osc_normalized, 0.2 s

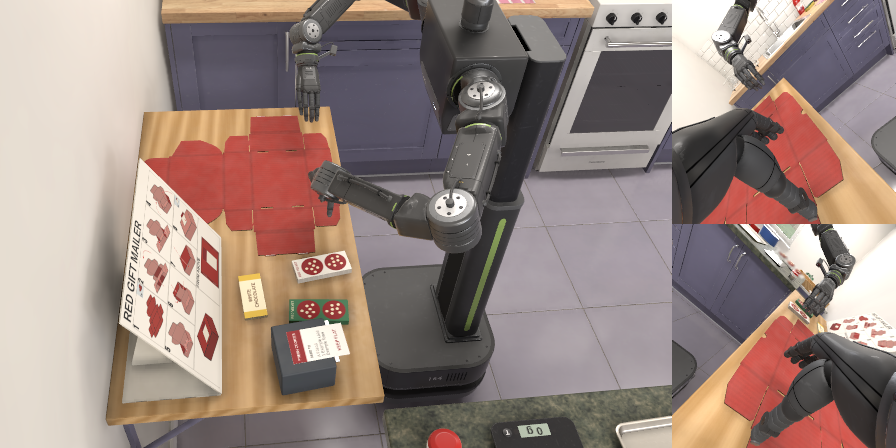R 390 -174 95, 0 14 -99, 0 99 14, 81, tips 13 -10 103, 18 89 104, 3 90 105, -11 90 102, -24 88 86. L 389 170 95, 0 -14 -99, 0 99 -14, 81, tips 13 10 103, 18 -89 104, 3 -89 105, -11 -90 102, -24 -88 86. Base. Camera 565 1305 1200, -12 -68 -72, -99 12 5

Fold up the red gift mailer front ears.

[0.000, 0.000, 0.000, 0.000, 0.000, 0.000, -1.00, 0.000, 0.000, 0.000, 0.000, 0.000, 0.000, 0.000, 0.000, 0.000, 0.000, 0.000, 0.000, 0.000, 0.000, 0.000, 0.000, 0.000, 0.000, 0.000, 0.000, 0.000, -0.67, 0.000, 0.000, 0.000, -0.017, 0.000, 0.000, 0.003, 0.222, -0.134, 0.006, 0.259, -0.099, 0.022, 0.198, 0.007, 0.000, 0.000, 0.000]
